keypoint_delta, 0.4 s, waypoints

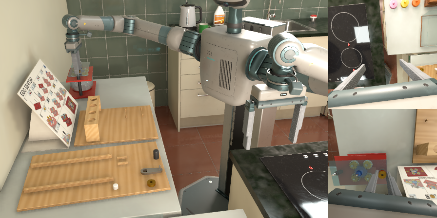R -472 584 1608, 0 100 0, -2 0 -100, 29. L 288 479 736, 0 100 0, -98 0 -21, 128. Base. Camera 743, -1 46 89, 100 1 0

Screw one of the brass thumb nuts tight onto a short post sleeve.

R501501500532501472465500526 L500500499500500503500500501 B500500500
